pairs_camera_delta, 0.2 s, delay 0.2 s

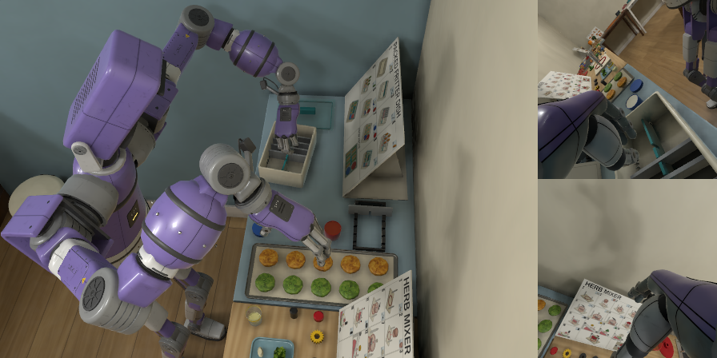R 47 112 1011, 8 59 81, 93 24 -27, 96, tips 15 -12 123, 21 106 124, 4 106 125, -13 107 122. L 62 -99 1669, 24 64 73, 22 -77 60, 14, tips 15 -32 125, 24 -61 125, 7 -60 125, -10 -42 59. Base. Camera 1395, -8 -58 -81

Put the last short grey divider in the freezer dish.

R: position x=+1 y=+0 z=+0 | L: position x=+80 y=+49 z=-62 rotation rx=+0.9 ry=-1.2 rz=-1.9 grip=-1 thumb thumb_x=+0 thumb_y=-1 thumb_z=+0 index index_x=+0 index_y=+0 index_z=+0 middle middle_x=+0 middle_y=-1 middle_z=+0 ring ring_x=+0 ring_y=+2 ring_z=+6
